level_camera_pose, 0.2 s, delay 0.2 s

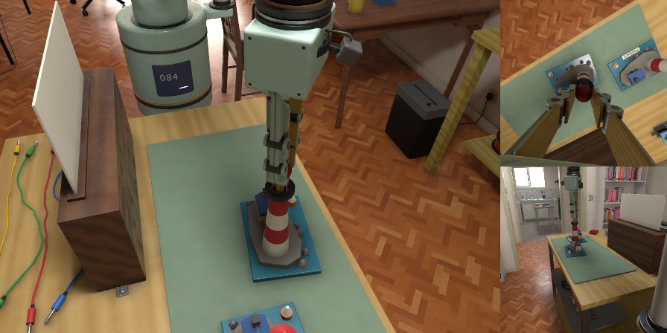R 49 422 448, 0 100 0, -37 0 -93, 34. Camera 696, 0 69 72, 100 0 0
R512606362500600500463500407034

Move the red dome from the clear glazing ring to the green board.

R500601365500600500463500407031
